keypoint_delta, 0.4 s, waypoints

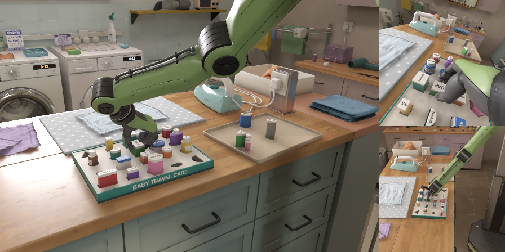R -140 416 842, -19 95 27, 86 3 52, 24, tips 15 27 125, 23 66 126, 6 66 125, -11 43 56. Base. Camera 467, 1 39 92, 100 -2 0

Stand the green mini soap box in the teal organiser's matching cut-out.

R500504501513501506487500491t501512497i499493498m500495498r500500500 B500500500
